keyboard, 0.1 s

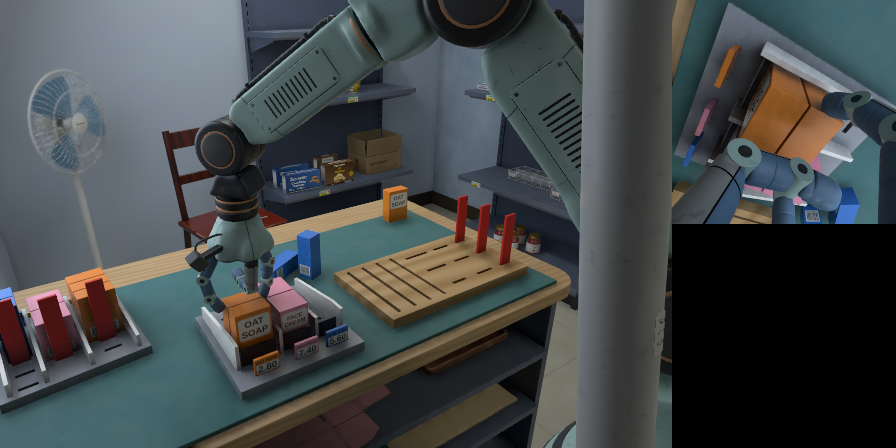R -149 407 644, -2 100 1, -52 -2 85, 57, tips 0 29 102, 36 19 147, -35 20 147. Base. Camera 1378, -1 40 92, 100 3 0

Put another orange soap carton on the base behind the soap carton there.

> x15
